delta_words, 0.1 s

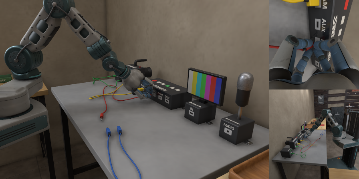R 67 338 987, 66 66 36, 75 -53 -40, 10, tips 0 -18 157, 11 0 154, 0 11 154, -19 0 157. Base. Camera 391, 0 31 95, 100 0 0

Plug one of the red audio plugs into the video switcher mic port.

R right 1 away 1 tipaway 0 close 10t500504499i498500499m500498499r506500497 B500500500
